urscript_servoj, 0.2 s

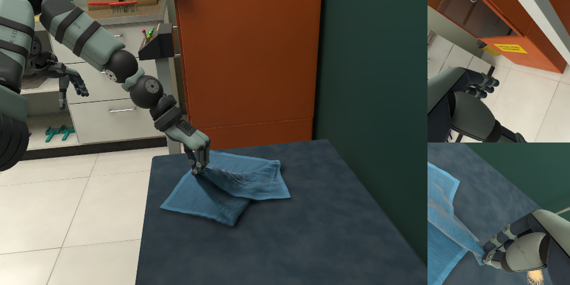R joints 137 -13 -45 129 -2 -7 70, 337 -471 141, 1 -1 -100, -9 -100 1, 0, tips 12 31 106, 18 45 106, 3 41 107, -11 39 103. L joints 137 -5 69 101 66 -6 15, 465 -58 227, 0 0 -100, -100 0 0, 81, tips 13 10 103, 18 -89 104, 3 -89 105, -11 -90 102. Torso joints 517. Camera -308 -758 581, 82 31 -48, 32 -94 -7
servoj([2.3871, -0.2201, -0.7825, 2.2585, -0.0368, -0.1283, 1.2282]) # right
rq_move(255) # right
set_thumb([0.012, 0.031, 0.106]) # right
set_index([0.018, 0.045, 0.106]) # right
set_middle([0.003, 0.041, 0.107]) # right
set_ring([-0.011, 0.039, 0.103]) # right
servoj([2.3894, -0.0792, 1.1966, 1.7605, 1.1600, -0.0979, 0.2557]) # left
rq_move(0) # left
set_thumb([0.013, 0.010, 0.103]) # left
set_index([0.018, -0.089, 0.104]) # left
set_middle([0.003, -0.089, 0.105]) # left
set_ring([-0.011, -0.090, 0.102]) # left
set_torso([0.517])

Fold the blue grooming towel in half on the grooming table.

servoj([2.3921, -0.2052, -0.6191, 2.2817, 0.0849, -0.1015, 1.3229]) # right
set_thumb([0.014, 0.050, 0.099]) # right
set_index([0.017, 0.036, 0.103]) # right
set_middle([0.004, 0.035, 0.103]) # right
set_ring([-0.010, 0.039, 0.103]) # right
servoj([2.3910, -0.0797, 1.1973, 1.7574, 1.1605, -0.1008, 0.2534]) # left
set_torso([0.516])
